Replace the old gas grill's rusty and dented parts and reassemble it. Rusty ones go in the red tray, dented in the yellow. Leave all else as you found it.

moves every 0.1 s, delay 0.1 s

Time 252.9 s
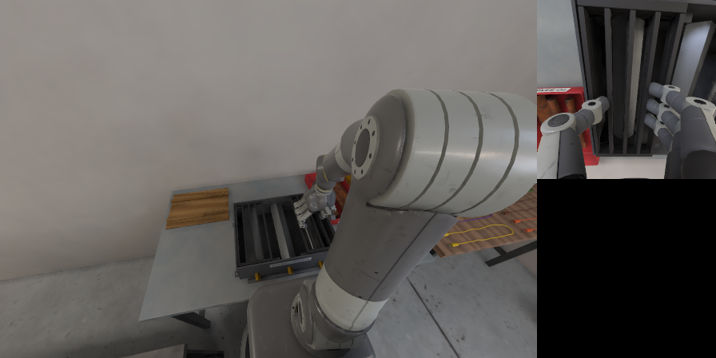C546 R548662353497600500401497484060t500459674i530543678m500543678r470543678e536524283

R499506499r500484498
R499502499
R500499499
R500495499
R500492500
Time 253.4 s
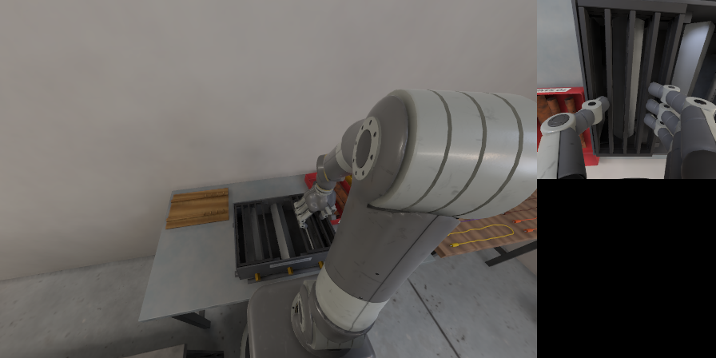C546 R548661352497600499401497484060t500459674i530543678m500543678r470543678e536524282

R500489500
R500491501
R500495500
R500494500
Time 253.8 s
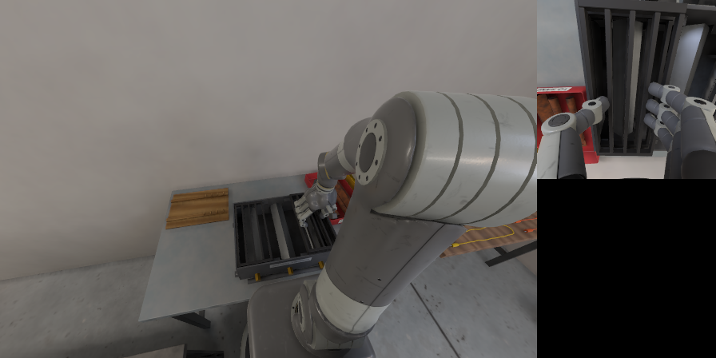C546 R548659352496600499401496484061t500459675i530543678m500543678r470543678e536524280

hold
hold
R496493499
R491488499
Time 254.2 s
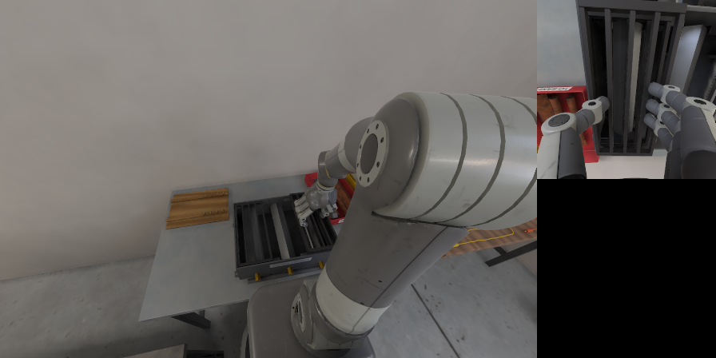C546 R548658352496600499401496484061t500459675i530543678m500543678r470543678e536524280

R483487497
R475490495
R468493494
R464495493501500499500
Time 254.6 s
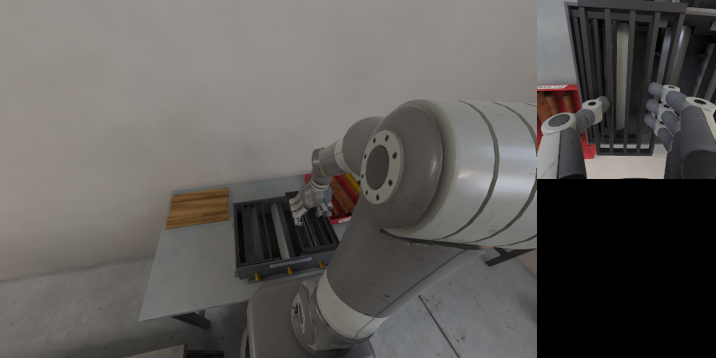C546 R540654351496600499401496484061t500459675i530543678m500543678r470543678e535523275

R463497493
R464499494
R469503495500500500500
R475505496
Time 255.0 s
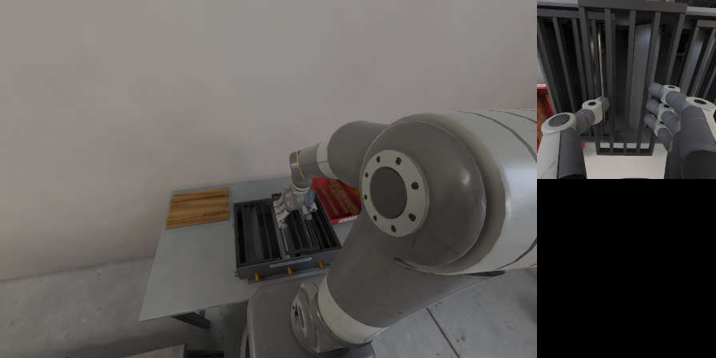C546 R526654348498600500401498484061t500459675i530543678m500543678r470543678e534523272

R484505497
R493505498
R498502499
hold
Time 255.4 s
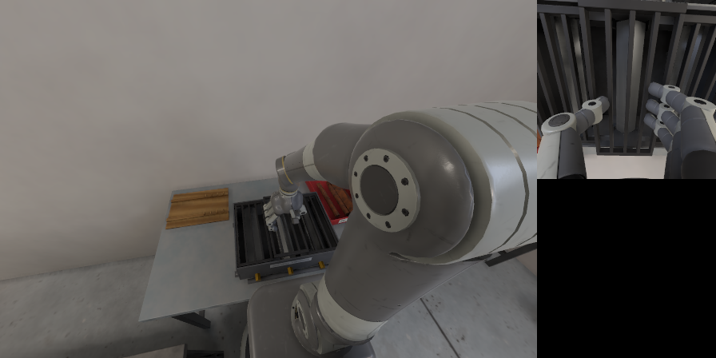C546 R517657347499600500401499484061t500459675i530543678m500543678r470544678e533523274

R500497500
hold
hold
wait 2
R500502500
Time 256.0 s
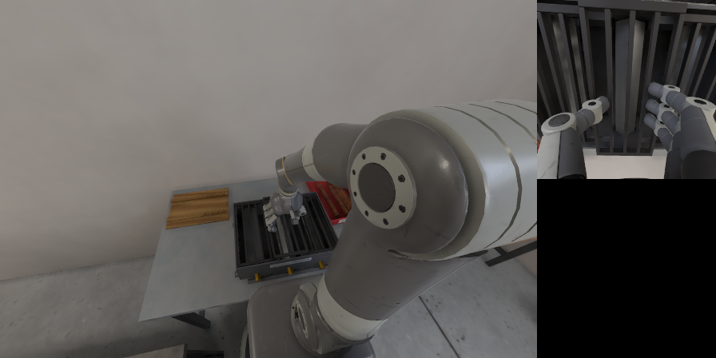C546 R516658347498600500401498484061t500459675i530543678m500543678r470543678e533523274

R500506500
R500508499
R500508499
R500506499
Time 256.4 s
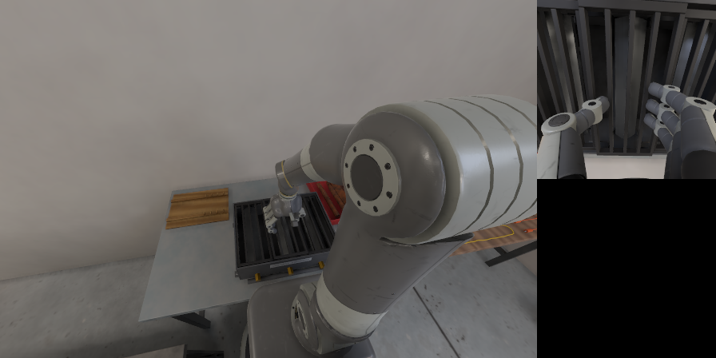C546 R516662347498600500401498484061t500459675i530543678m500543678r470543678e532524277

R500506500t500522495i500488498m500488498r500487498
Rt500508499i500496500m500496500r500496500
Rt500499500i500501500m500501500r500501500
R500500500t500499500i500501500m500501500r500501500
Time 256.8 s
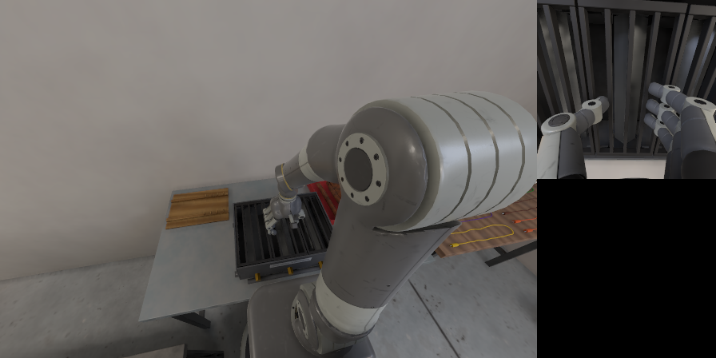C546 R516664347498600500401498484062t500458675i530544678m500544678r470544678e531524280

Ri500501500m500501500r500501500
Rt500499500
hold
R500499500
R500492500i500501500
R500484500
R500475500
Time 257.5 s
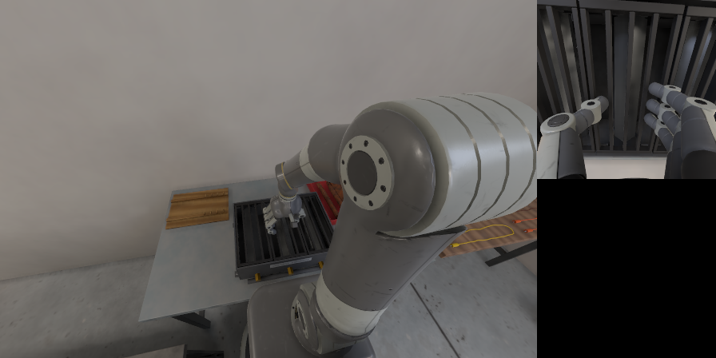C546 R516662347498600500401498484064t500457675i530545678m500545678r470545678e532524278

R499471502t500494500i500503500m500503500r500503500
R496466513t500485501i500511500m500511500r500511500
R494463525500500499500t500481501i500515500m500515500r500515500
R494466532499500498500
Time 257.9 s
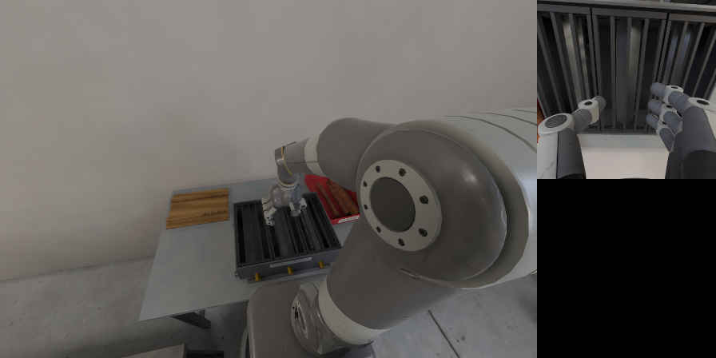C546 R515648351498600501401498484079t500449676i530551678m500551678r470551678e533523271

R494472532
R496480525
R498487516
R499494507
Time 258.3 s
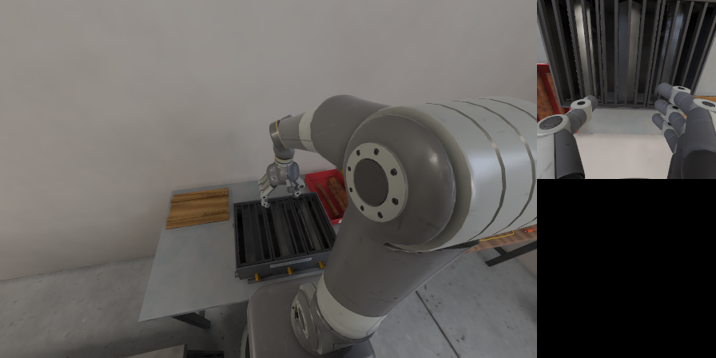C546 R513637363500600500401500483098t500438676i530560678m500560678r470560678e532523276

R499498502
hold
hold
R500500500500499500500
hold
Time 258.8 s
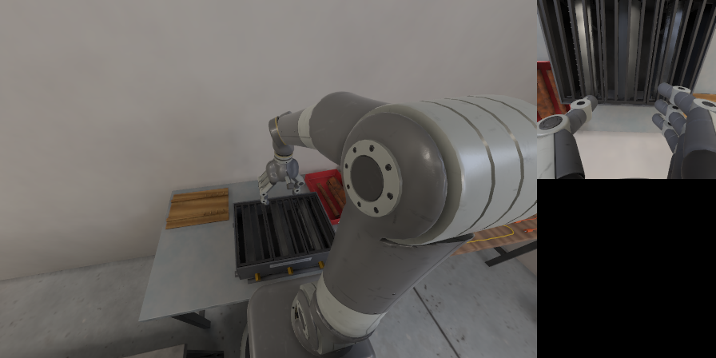C546 R513636364500600500401500484099t500438676i530560678m500560678r470560678e532523277

hold
hold
hold
hold
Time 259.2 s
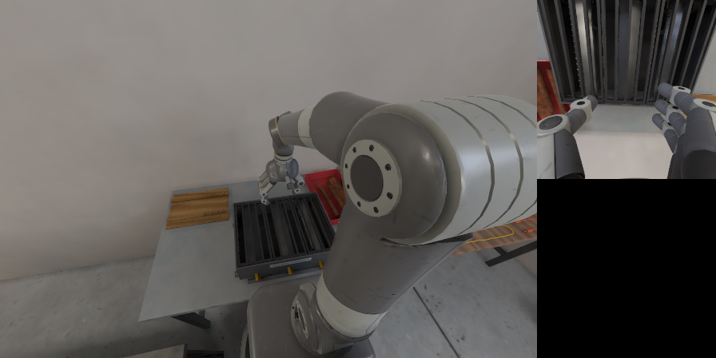C546 R513636364500600500402499483099t500438676i530560678m500560678r470560678e532524277

hold
hold
hold
hold
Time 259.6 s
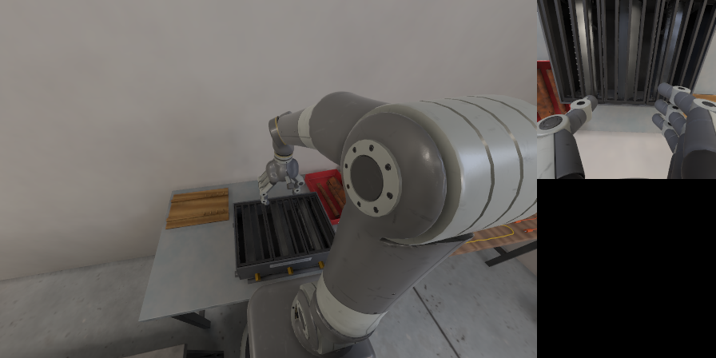C546 R513636364500600500402500483099t500438676i530560678m500560678r470560678e532524277

done
